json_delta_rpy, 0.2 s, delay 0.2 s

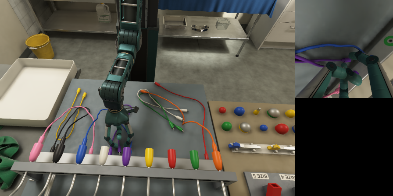R 513 -34 876, 60 11 -79, 78 15 61, 32, tips 0 30 106, 20 11 152, -17 10 151. Base. Camera 780 67 1526, -61 0 -79, -3 100 3

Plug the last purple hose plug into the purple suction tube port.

{"arm": {"grip": 0.23}}
